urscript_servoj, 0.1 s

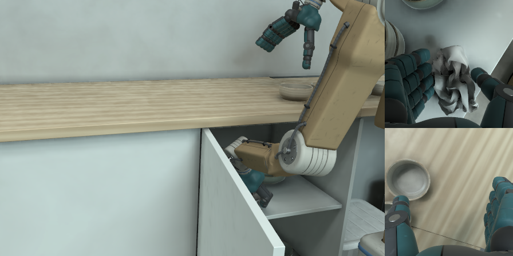R joints 76 4 52 38 -105 0, 698 36 1021, 8 42 -90, 86 43 28, 156, tips 0 -96 181, 43 93 184, 14 93 184, -14 93 184, -43 93 184. L joints 13 11 66 42 -53 17, 562 213 537, 43 -40 -81, -82 -56 -16, 77, tips 0 58 180, 43 -45 183, 14 -45 183, -14 -45 183, -43 -45 183. Torso joints 453. Camera -563 826 1164, 90 -31 -29, -32 -95 3
servoj([1.3226, 0.0750, 0.9020, 0.6548, -1.8325, 0.0081]) # right
rq_move(0) # right
set_thumb([0.000, -0.096, 0.181]) # right
set_index([0.043, 0.093, 0.184]) # right
set_middle([0.014, 0.093, 0.184]) # right
set_ring([-0.014, 0.093, 0.184]) # right
set_little([-0.043, 0.093, 0.184]) # right
servoj([0.2291, 0.1956, 1.1443, 0.7379, -0.9197, 0.2900]) # left
rq_move(129) # left
set_thumb([0.000, 0.058, 0.180]) # left
set_index([0.043, -0.045, 0.183]) # left
set_middle([0.014, -0.045, 0.183]) # left
set_ring([-0.014, -0.045, 0.183]) # left
set_little([-0.043, -0.045, 0.183]) # left
set_torso([0.453])

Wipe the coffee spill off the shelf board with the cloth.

servoj([0.2304, 0.1976, 1.1410, 0.7396, -0.9195, 0.2897]) # left
rq_move(153) # left
set_thumb([0.000, 0.054, 0.180]) # left
set_index([0.043, -0.043, 0.183]) # left
set_middle([0.014, -0.042, 0.183]) # left
set_ring([-0.014, -0.042, 0.183]) # left
set_little([-0.043, -0.044, 0.183]) # left
